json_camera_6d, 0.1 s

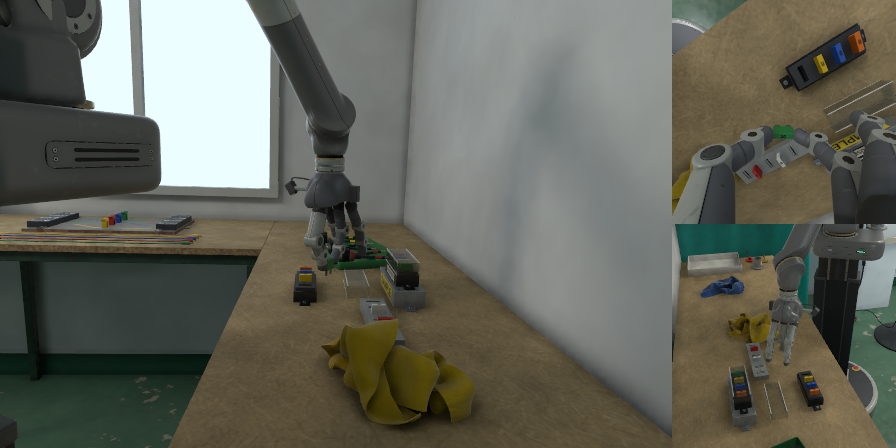R -14 67 895, -1 98 22, 49 -18 85, 24, tips 0 -26 176, 30 94 176, 0 22 178, -30 95 176. Base. Camera 338, 3 -99 -17
{"arm": {"position": [-0.014, 0.067, 0.895], "rotation": [-0.869, -0.118, 0.480, 0.494, -0.183, 0.850], "gripper": 0.024, "thumb": [0.000, -0.026, 0.176], "index": [0.030, 0.094, 0.176], "middle": [0.000, 0.022, 0.178], "ring": [-0.030, 0.095, 0.176]}, "base": [0.000, 0.000, 0.000]}

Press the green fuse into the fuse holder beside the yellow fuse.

{"arm": {"position": [-0.032, 0.063, 0.920], "rotation": [-0.641, -0.150, 0.752, 0.767, -0.139, 0.626], "gripper": 0.009, "thumb": [0.000, -0.019, 0.174], "index": [0.030, 0.094, 0.176], "middle": [0.000, 0.010, 0.174], "ring": [-0.030, 0.095, 0.176]}, "base": [0.000, 0.000, 0.000]}
